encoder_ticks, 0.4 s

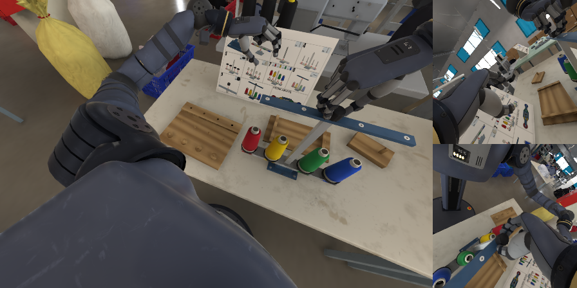R joints 90 16 -65 84 120 -97 -58, 438 20 309, 2 1 -100, -71 71 -1, 27, tips 14 24 125, 24 66 126, 6 65 126, -10 40 66, -21 39 60. L joints 31 62 -11 103 114 -54 -41, 546 270 278, 36 -49 -79, -45 65 -61, 44, tips 15 -17 125, 24 -77 125, 6 -76 125, -10 -40 66, -22 -39 60. Torso joints 605. Base. Head 44 60. Camera 98 47 559, 36 35 -87, 70 -72 0
3071,2228,1313,3003,3418,943,1384,27,14,24,125,24,66,126,6,65,126,-10,40,66,-21,39,60,2400,2752,1922,3222,3340,1429,1580,44,15,-17,125,24,-77,125,6,-76,125,-10,-40,66,-22,-39,60,605,0,0,2048,2549,2731

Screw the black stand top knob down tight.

3107,2365,1262,3218,3264,1199,1874,9,16,40,121,23,58,123,6,58,123,-10,40,61,-20,40,55,2398,2752,1924,3222,3341,1430,1578,44,15,-17,125,24,-77,126,6,-76,125,-10,-40,66,-21,-39,60,606,0,0,2048,2548,2731
